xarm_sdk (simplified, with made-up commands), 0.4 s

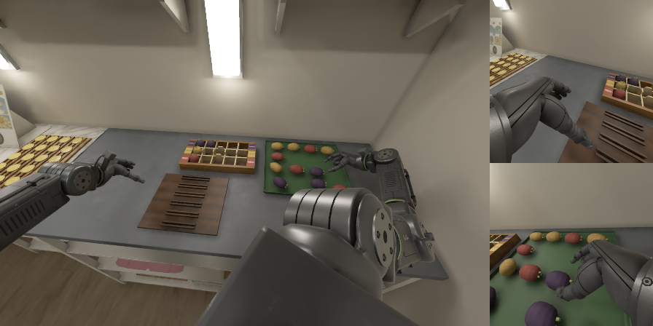R 132 -700 926, 62 43 -65, 47 -87 -14, 35, tips 12 7 104, 12 72 106, 6 36 62, -8 34 55, -18 33 50. L 614 -185 1032, -19 -58 -80, -97 22 7, 81, tips 13 10 103, 18 -89 104, 3 -90 105, -11 -90 102, -24 -88 86. Base. Head -54 45. Camera 100 -69 1472, 41 -57 -71, -81 -59 0
right.set_servo_cartesian([132.4, -700.1, 926.1, -168.2, -48.1, 19.2])
right.set_gripper_position(365)
right.move_thumb(12.1, 6.9, 104.5)
right.move_index(12.1, 72.0, 105.5)
right.move_middle(5.7, 36.3, 62.0)
right.move_ring(-8.3, 33.9, 55.4)
right.move_little(-18.1, 33.0, 50.2)
left.set_servo_cartesian([614.1, -184.5, 1032.2, 175.3, -37.1, -100.0])
left.set_gripper_position(850)
left.move_thumb(12.7, 10.4, 103.3)
left.move_index(17.7, -89.1, 104.2)
left.move_middle(3.3, -89.6, 105.2)
left.move_ring(-10.5, -90.1, 102.1)
left.move_little(-23.7, -87.9, 85.7)
base.move(0.0, 0.0, 0.0)
head.move(-54.1, 45.0)

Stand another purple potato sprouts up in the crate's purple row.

right.set_servo_cartesian([143.9, -691.0, 891.0, -168.1, -48.1, 19.6])
right.set_gripper_position(362)
right.move_middle(5.7, 36.3, 62.1)
right.move_ring(-8.3, 33.9, 55.9)
right.move_little(-17.9, 33.0, 50.3)
left.set_servo_cartesian([613.9, -184.5, 1032.3, 175.3, -37.1, -100.0])
